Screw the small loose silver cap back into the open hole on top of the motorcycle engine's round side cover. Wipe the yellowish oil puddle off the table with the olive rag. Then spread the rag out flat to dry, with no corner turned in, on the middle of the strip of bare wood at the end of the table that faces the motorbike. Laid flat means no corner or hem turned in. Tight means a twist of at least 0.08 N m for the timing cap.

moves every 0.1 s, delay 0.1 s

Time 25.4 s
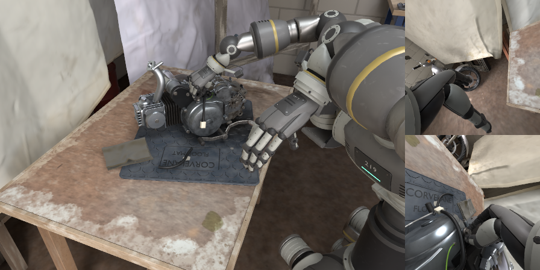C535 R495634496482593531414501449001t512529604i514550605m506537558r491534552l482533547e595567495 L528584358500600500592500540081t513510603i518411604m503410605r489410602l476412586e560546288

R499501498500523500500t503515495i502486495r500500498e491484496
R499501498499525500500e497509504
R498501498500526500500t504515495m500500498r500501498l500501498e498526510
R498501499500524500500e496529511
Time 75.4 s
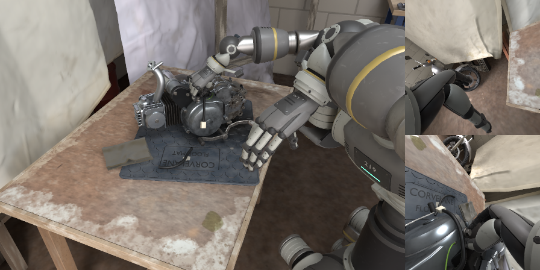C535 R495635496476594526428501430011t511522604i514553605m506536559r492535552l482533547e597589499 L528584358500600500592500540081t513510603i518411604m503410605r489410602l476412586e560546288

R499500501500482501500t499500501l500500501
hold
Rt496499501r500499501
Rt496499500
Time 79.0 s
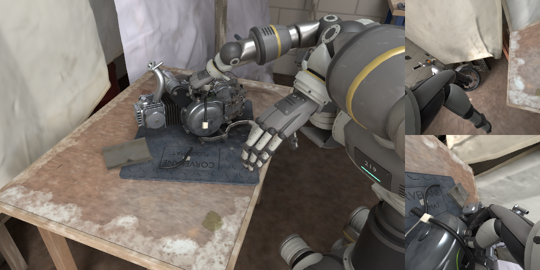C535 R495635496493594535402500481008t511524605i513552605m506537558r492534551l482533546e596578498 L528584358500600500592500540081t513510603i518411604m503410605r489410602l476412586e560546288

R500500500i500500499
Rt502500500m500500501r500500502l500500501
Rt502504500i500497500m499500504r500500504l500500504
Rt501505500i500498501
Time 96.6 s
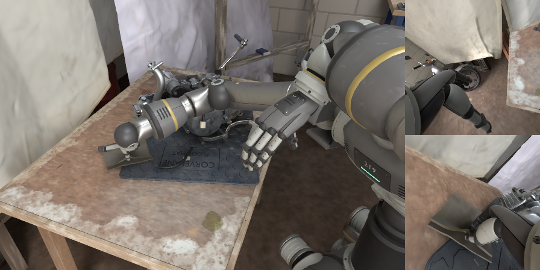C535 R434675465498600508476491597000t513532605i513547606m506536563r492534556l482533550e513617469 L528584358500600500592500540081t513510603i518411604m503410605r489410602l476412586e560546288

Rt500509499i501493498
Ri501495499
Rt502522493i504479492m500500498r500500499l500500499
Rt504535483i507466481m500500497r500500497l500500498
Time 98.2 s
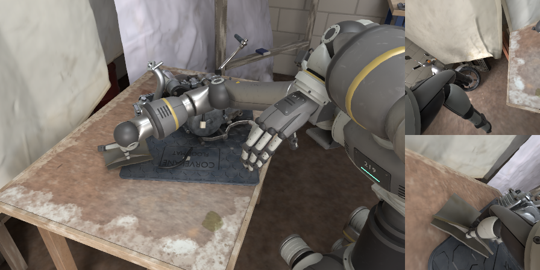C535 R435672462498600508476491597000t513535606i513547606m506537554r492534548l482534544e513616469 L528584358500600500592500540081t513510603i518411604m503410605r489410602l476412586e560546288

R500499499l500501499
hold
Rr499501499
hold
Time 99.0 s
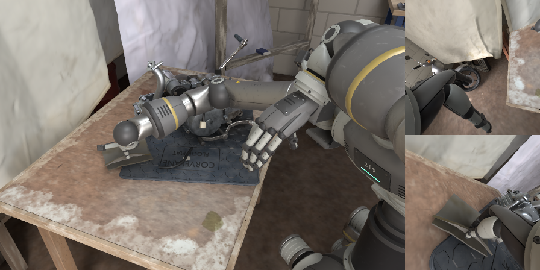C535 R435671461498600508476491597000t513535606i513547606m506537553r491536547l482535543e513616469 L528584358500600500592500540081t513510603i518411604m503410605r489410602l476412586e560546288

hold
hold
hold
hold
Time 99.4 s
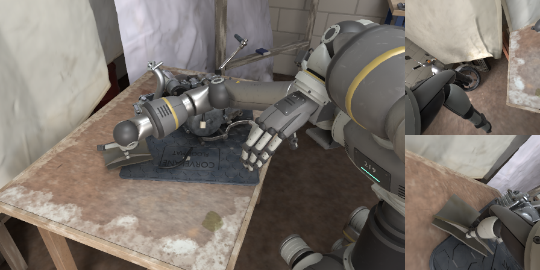C535 R435671461498600508476491597000t513536606i513547606m506537553r491536547l482535543e513616469 L528584358500600500592500540081t513510603i518411604m503410605r489410602l476412586e560546288

hold
hold
hold
hold
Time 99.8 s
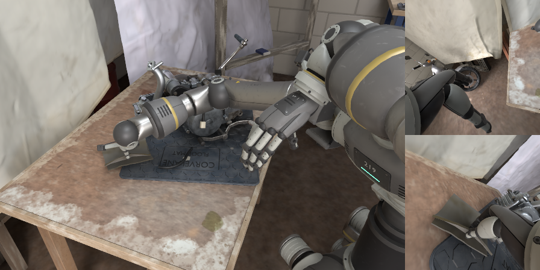C535 R435671461498600508476491597000t513536606i513547606m506537553r491536547l482535543e513616469 L528584358500600500592500540081t513510603i518411604m503410605r489410602l476412586e560546288

hold
hold
hold
hold
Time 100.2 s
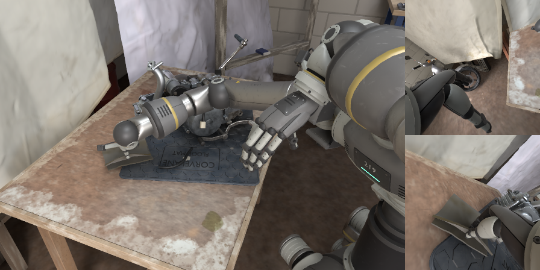C535 R435671461498600508476491597000t513535606i513547606m506537553r491536547l482535543e513616469 L528584358500600500592500540081t513510603i518411604m503410605r489410602l476412586e560546288

hold
hold
hold
hold
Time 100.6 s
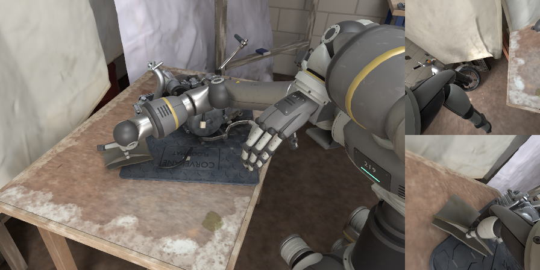C535 R435671461498600508476491597000t513535606i513547606m506537553r491536547l482535543e513616469 L528584358500600500592500540081t513510603i518411604m503410605r489410602l476412586e560546288

hold
hold
hold
hold
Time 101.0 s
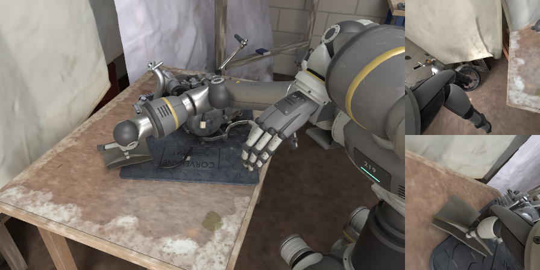C535 R435671461498600508476491597000t513535606i513547606m506537553r491536547l482535543e513616469 L528584358500600500592500540081t513510603i518411604m503410605r489410602l476412586e560546288

hold
hold
hold
hold
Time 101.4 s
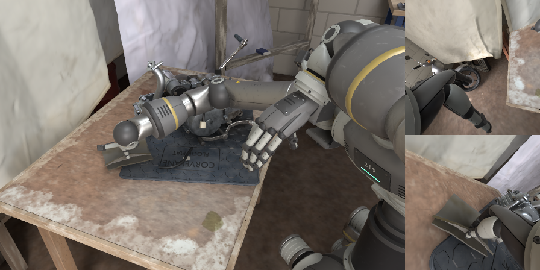C535 R435671461498600508476491597000t513535606i513547606m506537553r491536547l482535543e513616469 L528584358500600500592500540081t513510603i518411604m503410605r489410602l476412586e560546288

hold
hold
hold
hold
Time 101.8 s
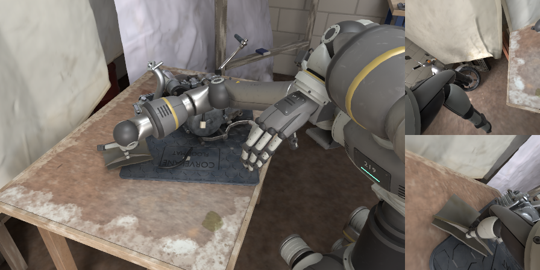C535 R435671461498600508476491597000t513536606i513547606m506537553r491536547l482535543e513616469 L528584358500600500592500540081t513510603i518411604m503410605r489410602l476412586e560546288

hold
hold
Ri510458471
hold
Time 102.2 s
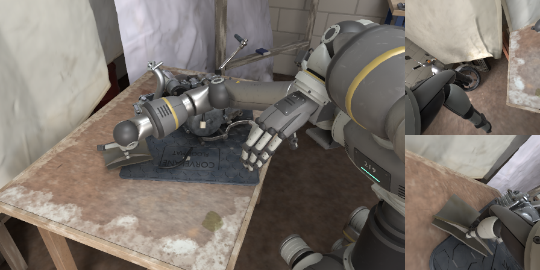C535 R435671461498600508476491597000t513536606i513547606m506537553r491536547l482535543e513616469 L528584358500600500592500540081t513510603i518411604m503410605r489410602l476412586e560546288

hold
hold
hold
hold
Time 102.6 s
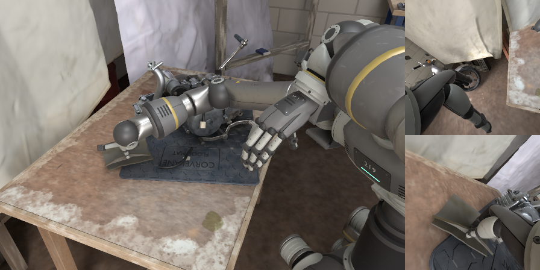C535 R435671461498600508476491597000t513536606i513547606m506537553r491536547l482535543e513616469 L528584358500600500592500540081t513510603i518411604m503410605r489410602l476412586e560546288

hold
hold
hold
hold
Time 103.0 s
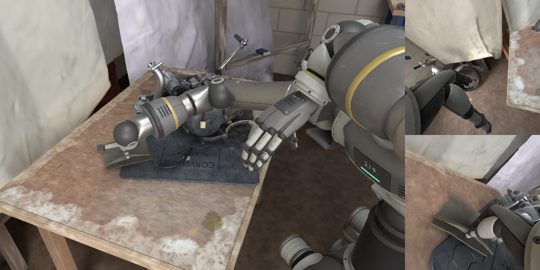C535 R435671461498600508476491597000t512536606i513547606m506537553r491536547l482535543e513616469 L528584358500600500592500540081t513510603i518411604m503410605r489410602l476412586e560546288

hold
hold
hold
hold
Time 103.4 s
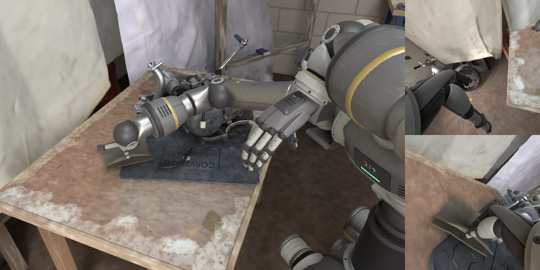C535 R435671461498600508476491597000t512536606i513547606m506537553r491536547l482535543e513616469 L528584358500600500592500540081t513510603i518411604m503410605r489410602l476412586e560546288

hold
hold
hold
hold
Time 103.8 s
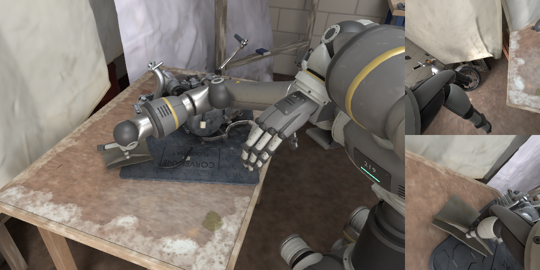C535 R435671461498600508476491597000t512536606i513547606m506537553r491536547l482535543e513616469 L528584358500600500592500540081t513510603i518411604m503410605r489410602l476412586e560546288

hold
hold
hold
hold
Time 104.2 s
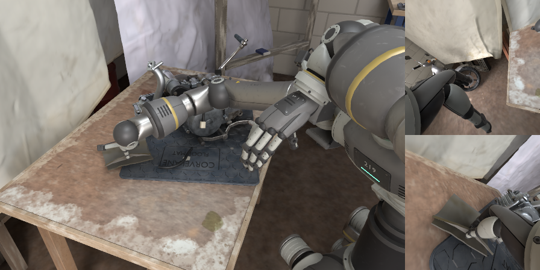C535 R435671461498600508476491597000t512536606i513547606m506537553r491536547l482535543e513616469 L528584358500600500592500540081t513510603i518411604m503410605r489410602l476412586e560546288

hold
hold
hold
hold
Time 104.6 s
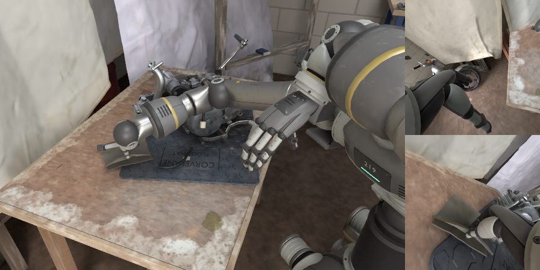C535 R435671461498600508476491597000t512536606i513547606m506537553r491536547l482535543e513616469 L528584358500600500592500540081t513510603i518411604m503410605r489410602l476412586e560546288

hold
Ri510458471
hold
hold
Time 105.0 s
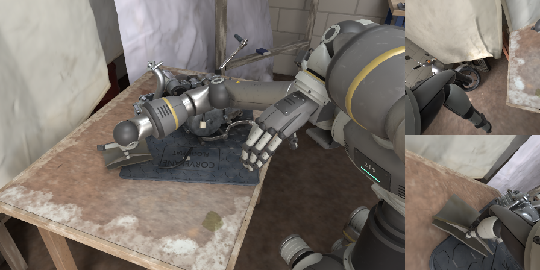C535 R435671461498600508476491597000t512536606i513547606m506537553r491536547l482535543e513616469 L528584358500600500592500540081t513510603i518411604m503410605r489410602l476412586e560546288

hold
hold
hold
hold
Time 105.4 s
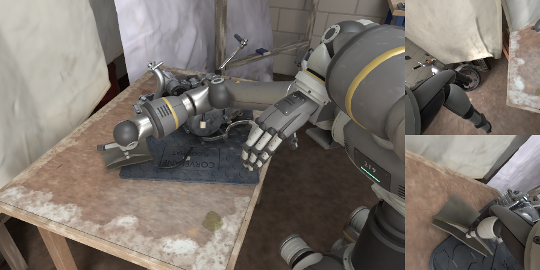C535 R435671461498600508476491597000t512536606i513547606m506537553r491536547l482535543e513616469 L528584358500600500592500540081t513510603i518411604m503410605r489410602l476412586e560546288

hold
hold
hold
hold
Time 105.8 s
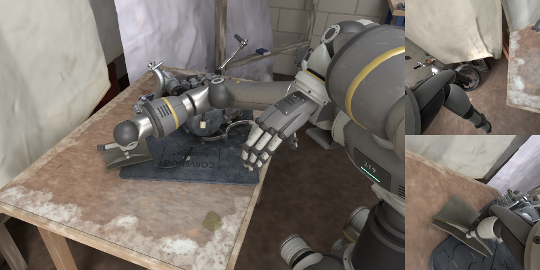C535 R435671461498600508476491597000t512536606i513547606m506537553r491536547l482535543e513616469 L528584358500600500592500540081t513510603i518411604m503410605r489410602l476412586e560546288

hold
hold
hold
hold
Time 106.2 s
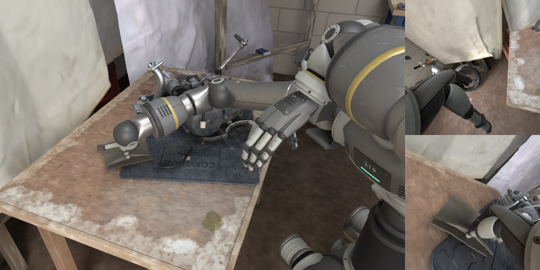C535 R435671461498600508476491597000t512536606i513547606m506537553r491536547l482535543e513616469 L528584358500600500592500540081t513510603i518411604m503410605r489410602l476412586e560546288

hold
hold
hold
hold
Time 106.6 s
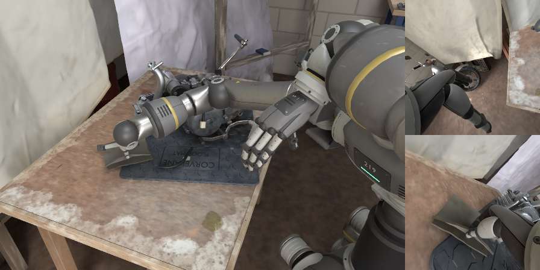C535 R435671461498600508476491597000t512536606i513547606m506537553r491536547l482535543e513616469 L528584358500600500592500540081t513510603i518411604m503410605r489410602l476412586e560546288

hold
hold
hold
hold
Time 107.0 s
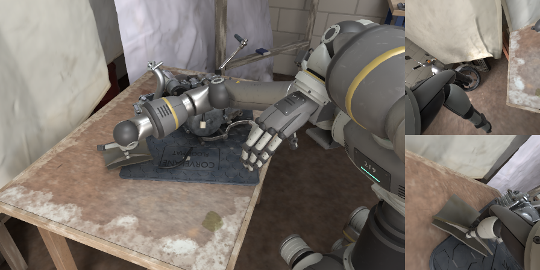C535 R435671461498600508476491597000t512536606i513547606m506537553r491536547l482535543e513616469 L528584358500600500592500540081t513510603i518411604m503410605r489410602l476412586e560546288

hold
hold
hold
hold
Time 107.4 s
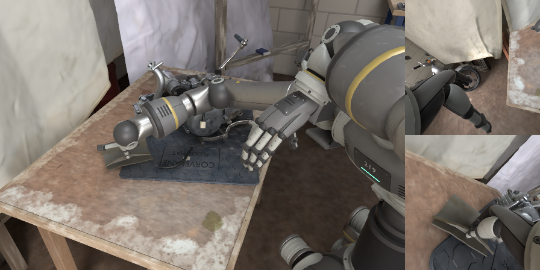C535 R435671461498600508476491597000t512536606i513547606m506537553r491536547l482535543e513616469 L528584358500600500592500540081t513510603i518411604m503410605r489410602l476412586e560546288

Ri510458471
hold
hold
hold
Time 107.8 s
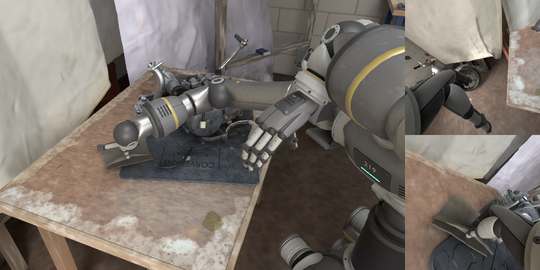C535 R435671461498600508476491597000t512536606i513547606m506537553r491536547l482535543e513616469 L528584358500600500592500540081t513510603i518411604m503410605r489410602l476412586e560546288

hold
hold
hold
hold
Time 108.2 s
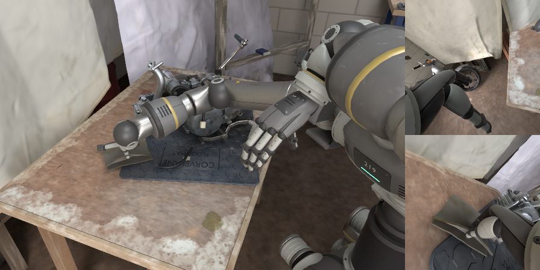C535 R435671461498600508476491597000t512536606i513547606m506537553r491536547l482535543e513616469 L528584358500600500592500540081t513510603i518411604m503410605r489410602l476412586e560546288

hold
hold
hold
hold
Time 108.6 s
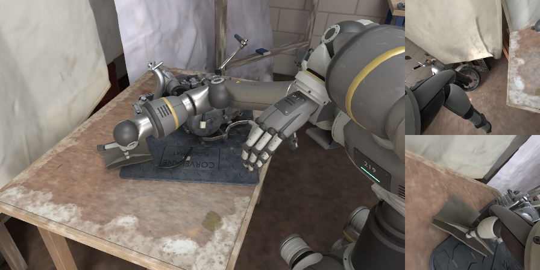C535 R435671461498600508476491597000t512536606i513547606m506537553r491536547l482535543e513616469 L528584358500600500592500540081t513510603i518411604m503410605r489410602l476412586e560546288

hold
hold
hold
hold
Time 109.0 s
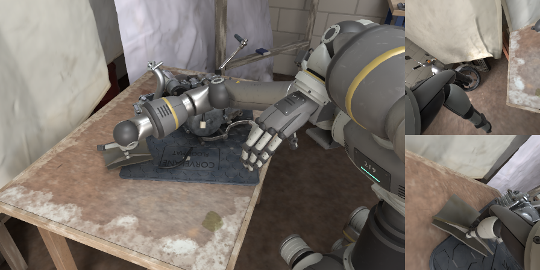C535 R435671461498600508476491597000t512536606i513547606m506537553r491536547l482535543e513616469 L528584358500600500592500540081t513510603i518411604m503410605r489410602l476412586e560546288

hold
hold
hold
hold
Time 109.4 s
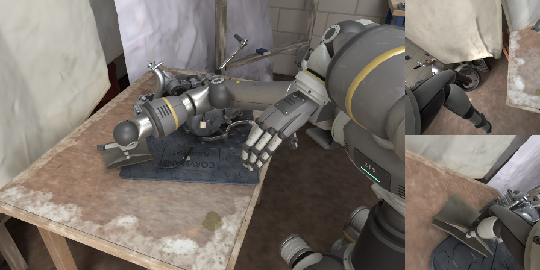C535 R435671461498600508476491597000t512536606i513547606m506537553r491536547l482535543e513616469 L528584358500600500592500540081t513510603i518411604m503410605r489410602l476412586e560546288

hold
hold
hold
hold
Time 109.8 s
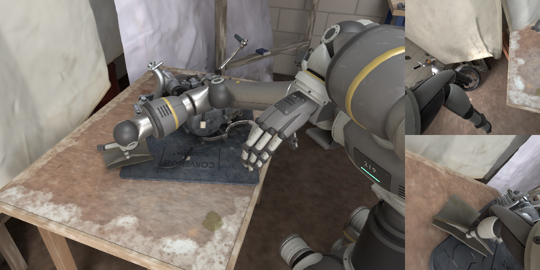C535 R435671461498600508476491597000t512536606i513547606m506537553r491536547l482535543e513616469 L528584358500600500592500540081t513510603i518411604m503410605r489410602l476412586e560546288

hold
hold
hold
hold
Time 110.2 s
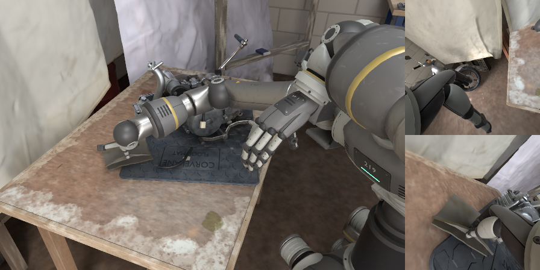C535 R435671461498600508476491597000t512536606i513547606m506537553r491536547l482535543e513616469 L528584358500600500592500540081t513510603i518411604m503410605r489410602l476412586e560546288

Ri510458471
hold
Re502506499
Re503513498
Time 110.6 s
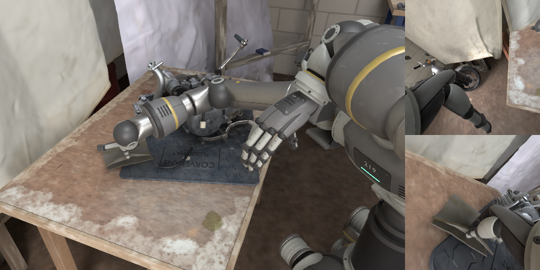C535 R435671461498600508476491597000t512536605i513547606m506537553r491536547l482535543e513616469 L528584358500600500592500540081t513510603i518411604m503410605r489410602l476412586e560546288

Re504517497
Re504518495
Re504518494
Re504518493
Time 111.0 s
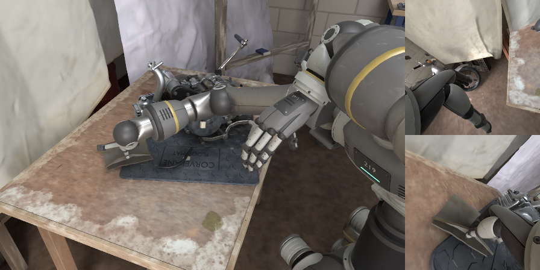C535 R435671461498600508476492597000t512536605i513547606m506537553r491536547l482535543e515625467 L528584358500600500592500540081t513510603i518411604m503410605r489410602l476412586e560546288

Re504519492
Re504520491
Re504520490
Re504519488
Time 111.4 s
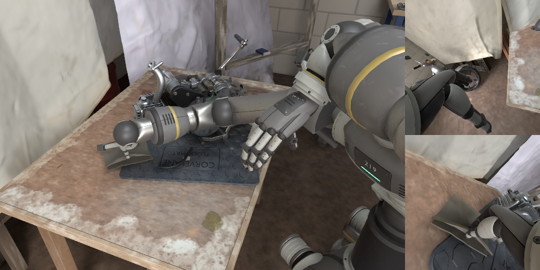C535 R435671461498600508476492597000t512536605i513547606m506537553r491536547l482535543e516633463 L528584358500600500592500540081t513510603i518411604m503410605r489410602l476412586e560546288

Re503519486
Re503519484
Re503519483
Re502518482
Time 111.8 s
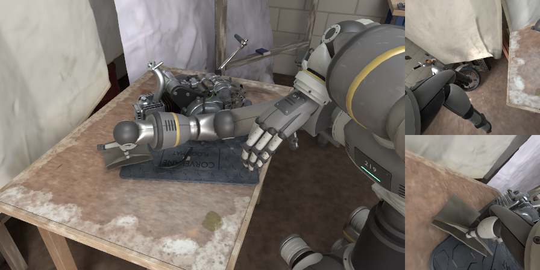C535 R435671461498600508476492597000t512536605i513547606m506537553r491536547l482535543e518639458 L528584358500600500592500540081t513510603i518411604m503410605r489410602l476412586e560546288

Re502517480
Re502516478
Re501514477
Re500513477
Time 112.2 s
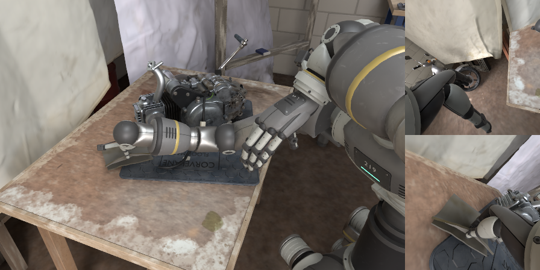C535 R435671461498600508476492597000t512536605i513547606m506537553r491536547l482535543e519648447 L528584358500600500592500540081t513510603i518411604m503410605r489410602l476412586e560546288

Re500512475
Re499510474
Re499508473
Re499506473
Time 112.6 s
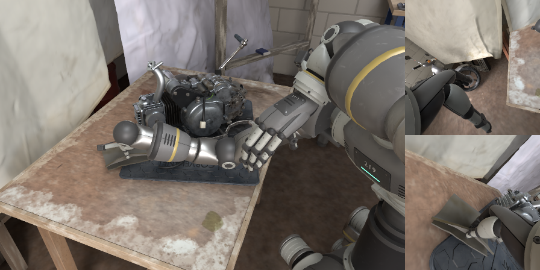C535 R435671461498600508476492597000t512536605i513547606m506537553r491536547l482535543e518652439 L528584358500600500592500540081t513510603i518411604m503410605r489410602l476412586e560546288

R500500491
R501500480501499500500
R502499471501498500500
R502500465500498500500i510458471
